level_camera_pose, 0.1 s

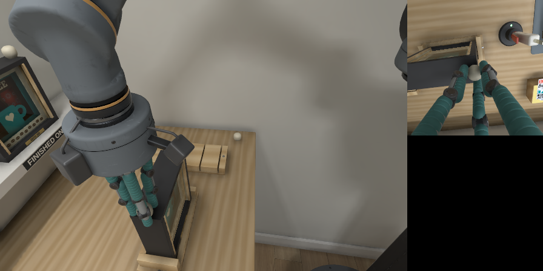R -120 346 229, 1 100 0, 41 0 -91, 24. Base. Camera 547, -3 64 77, 100 5 0
R470586307501600500541500409024 B500500500

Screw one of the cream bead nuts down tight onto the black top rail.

R470586307500600500496500400016
